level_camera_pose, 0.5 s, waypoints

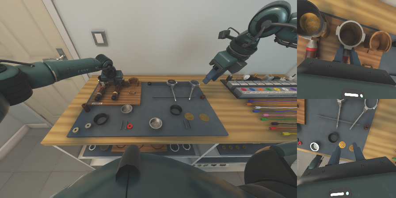R 259 229 354, -13 96 26, 90 0 43, 39. L -205 389 539, 1 90 44, 100 -3 4, 20. Base. Camera 456, 0 70 72, 100 0 0
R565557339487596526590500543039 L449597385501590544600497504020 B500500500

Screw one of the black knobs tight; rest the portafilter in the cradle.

R565557338 L449600386501590544600497504000
